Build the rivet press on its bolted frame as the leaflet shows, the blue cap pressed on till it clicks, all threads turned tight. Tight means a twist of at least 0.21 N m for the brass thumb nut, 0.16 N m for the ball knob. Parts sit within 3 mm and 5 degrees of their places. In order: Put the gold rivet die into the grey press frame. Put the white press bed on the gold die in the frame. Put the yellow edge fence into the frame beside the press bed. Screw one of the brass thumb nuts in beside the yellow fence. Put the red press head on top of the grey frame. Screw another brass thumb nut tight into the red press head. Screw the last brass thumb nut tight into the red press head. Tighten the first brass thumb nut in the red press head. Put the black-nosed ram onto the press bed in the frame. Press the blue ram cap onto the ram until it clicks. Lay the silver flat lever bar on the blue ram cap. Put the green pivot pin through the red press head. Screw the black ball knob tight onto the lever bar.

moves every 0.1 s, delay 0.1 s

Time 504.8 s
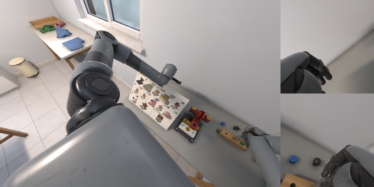C556 R663662278500600501583500556008t517537622i525562624m506561624r487541558e599595187 L549641375482598509450499414034t516479624i526428625m506427625r487460567e462555350 E550555

hold
R500496500t503527487i499484494r500501499
R500493500
R500491500
R499491500
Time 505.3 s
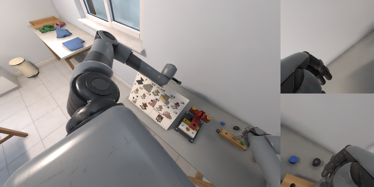C556 R663661278500600501583500556008t517537622i525562624m506561624r486543557e599595187 L549641375482598509450499414034t516479624i526428625m506427625r487460567e462555350 E550555

R499490500
R500489500
R500485500t503526488
R497480500
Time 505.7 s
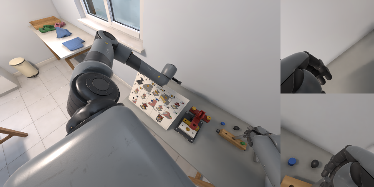C556 R663657278500600501583500556008t517537622i525562624m506561624r486543556e600593186 L549641375482598509450499414034t516479624i526428625m506427625r487460567e462555350 E550555

R489477502
R478477504m500485492
R466479507
R457481509
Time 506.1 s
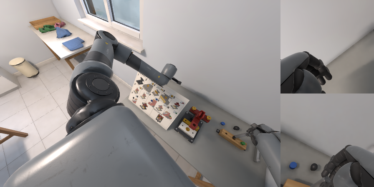C556 R658648279500600501583500556008t517537622i525562624m506560624r486543556e601592182 L549641375482598509450499414034t516479624i526428625m506427625r487460567e462555350 E550555

R452482510e497503494
R451482510
R451482510
R451483510
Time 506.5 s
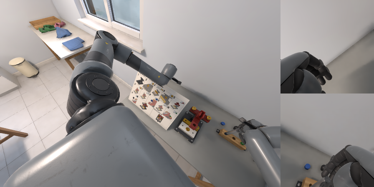C556 R639639283500600501583499556008t517537622i525562624m506560624r486543556e599594180 L549641375482598509450499414034t516479624i526428625m506427625r487460567e462555350 E550555

R450483510
R451482510
R451482510
R451482510e498505518
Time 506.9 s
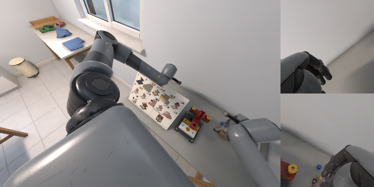C556 R618632287500600502583499555008t517537622i525562624m506560624r486543556e597597182 L549641375482598509450499414034t516479624i526428625m506427625r487460567e462555350 E550555

R452483510499500501500
R456484509
R462487508
R468491507
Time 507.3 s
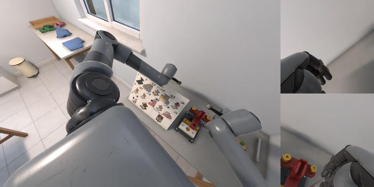C556 R597624291499600501583500555008t517537622i525562624m506560624r486543556e595600191 L549641375482598509450499414034t516479624i526428625m506427625r487460567e462555350 E550555

R477499505
R485505503
R494505500
R498501500500500500500
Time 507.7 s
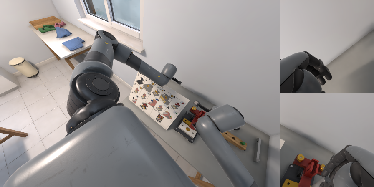C556 R587623293499600501583500555008t517537622i525562624m506560624r486543556e593602196 L549641375482598509450499414034t516479624i526428625m506427625r487460567e462555350 E550555

hold
R500499500
R500500499
R500502498501500498500
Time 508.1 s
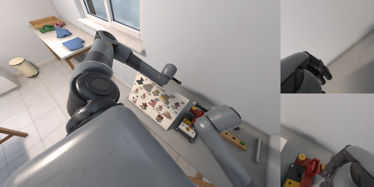C556 R586624293499600501583500555008t517537622i525562624m506560624r486543556e592603196 L549641375482598509450499414034t516479624i526428625m506427625r487460567e462555350 E550555

R499504497502500497500
R500504498
R500503499
R501502499
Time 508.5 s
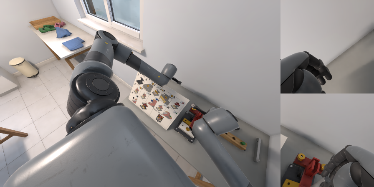C556 R586626293501600503583497555008t517537622i525562624m506560624r486543556e592603195 L549641376482598509450499414034t516479624i526428625m506427625r487460567e462555350 E550555

R501501499
R501500500
R500500501
R498499501
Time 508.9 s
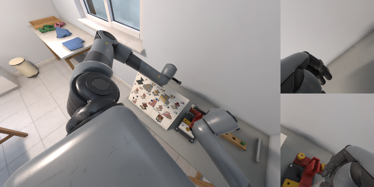C556 R587626293501600503583497555008t517537622i525562624m506560624r486543556e592603194 L549641375482598509450499414034t516479624i526428625m506427625r487460567e462555350 E550555

R497499501
R498500499
R499500498
R501500498
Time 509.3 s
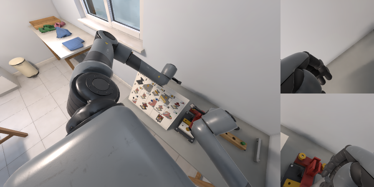C556 R586627293501600503583497555008t517537622i525562624m506560624r486543556e592603194 L549641375482598509450499414034t516479624i526428625m506427625r487460567e462555350 E550555

R502500498
R501501499
R499502501
R499502501
